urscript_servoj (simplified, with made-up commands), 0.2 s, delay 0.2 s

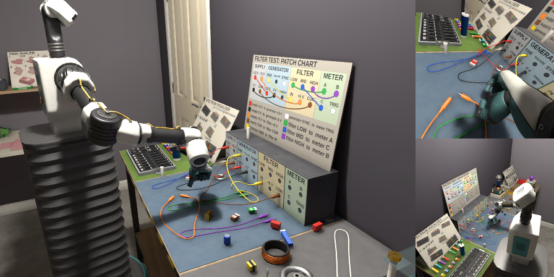R joints -13 71 86 113 -60 -51, 335 -473 70, -16 24 -96, 81 59 1, 10, tips 18 29 107, 18 65 108, 6 43 74, -10 40 66, -21 40 60. Torso joints 446. Base. Camera -219 -1464 637, 51 80 -32, 84 -55 -3
servoj([-0.2297, 1.2467, 1.5041, 1.9773, -1.0511, -0.8836])
rq_move(228)
set_thumb([0.018, 0.029, 0.107])
set_index([0.018, 0.065, 0.108])
set_middle([0.006, 0.043, 0.074])
set_ring([-0.010, 0.040, 0.066])
set_little([-0.021, 0.040, 0.060])
set_torso([0.446])
set_base([0.000, 0.000, 0.0000])

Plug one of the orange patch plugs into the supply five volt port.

servoj([-0.2439, 1.1685, 1.5004, 1.8993, -1.0118, -0.8436])
rq_move(229)
set_index([0.018, 0.064, 0.108])
set_middle([0.006, 0.043, 0.075])
set_base([0.000, 0.000, 0.0002])
